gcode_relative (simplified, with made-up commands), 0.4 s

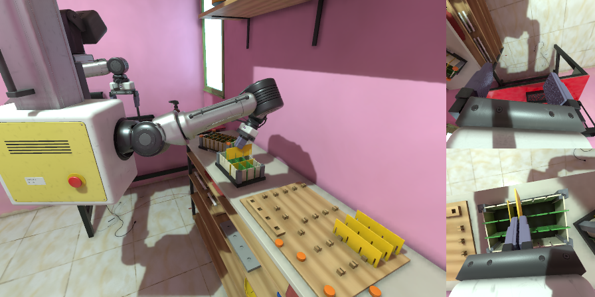R 367 -531 150, -25 52 -82, 90 43 1, 2. L 449 12 336, 0 0 -100, 0 100 0, 94. Base. Camera -563 -456 557, 91 0 -41, 0 -100 -1

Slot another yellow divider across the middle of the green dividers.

T1 G91 G1 X0.9 Y-0.4 Z-9.5 A0.0 B0.0 C0.0 S0.1
